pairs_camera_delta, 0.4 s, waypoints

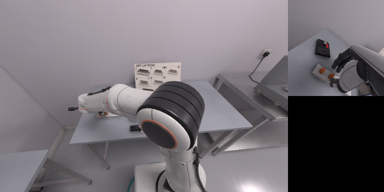R -292 112 741, -1 68 73, -10 -73 68, 30, tips 21 43 177, 34 95 178, 9 93 178, -14 57 94, -30 55 84. Base. Head -6 42. Camera 1457, 0 -74 -67

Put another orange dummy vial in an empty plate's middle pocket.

position x=+0 y=+9 z=+8 rotation rx=+0.7 ry=-0.4 rz=+0.4 grip=-11 thumb thumb_x=+0 thumb_y=+4 thumb_z=+0 index index_x=+0 index_y=-8 index_z=+0 middle middle_x=+0 middle_y=-8 middle_z=+0 ring ring_x=+0 ring_y=+0 ring_z=+0 little little_x=+1 little_y=+0 little_z=-1 | base forward=+0 left=+0 turn_left=+0.0
